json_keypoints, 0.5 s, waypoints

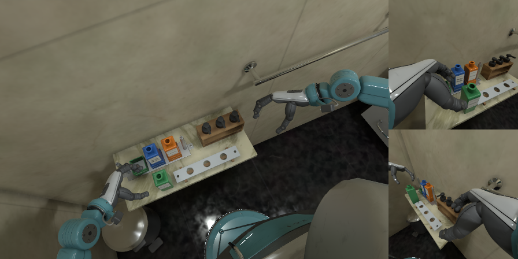R 391 -189 185, -25 59 -77, 92 38 0, 67, tips 15 6 124, 21 88 125, 4 88 125. L 411 245 152, -7 -64 -77, -100 10 0, 67, tips 15 -5 124, 21 -88 126, 4 -88 126. Base. Camera 192 111 859, 39 -11 -92, -44 -90 -7
{"right": {"points": [420.9, -260.2, 277.2, 350.9, -205.7, 185.5, 431.4, -172.2, 185.4], "thumb": [15.2, 5.8, 124.5], "index": [20.9, 87.8, 125.4], "middle": [4.1, 88.0, 125.3]}, "left": {"points": [418.9, 321.8, 243.6, 367.6, 249.2, 151.9, 454.3, 240.7, 151.6], "thumb": [14.8, -5.5, 124.5], "index": [21.1, -87.6, 125.5], "middle": [4.3, -87.6, 125.8]}, "base": [0.0, 0.0, 0.000]}

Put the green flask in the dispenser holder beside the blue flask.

{"right": {"points": [420.9, -260.2, 277.3, 351.0, -205.6, 185.5, 431.3, -172.3, 185.4], "thumb": [14.7, 6.2, 124.1], "index": [20.8, 88.0, 125.4]}, "left": {"points": [413.6, 272.1, 185.0, 362.3, 199.6, 93.3, 449.0, 191.0, 93.0], "thumb": [14.9, -5.3, 124.4], "index": [21.0, -88.2, 125.4], "middle": [4.3, -87.8, 125.8]}, "base": [0.2, 0.2, 0.000]}
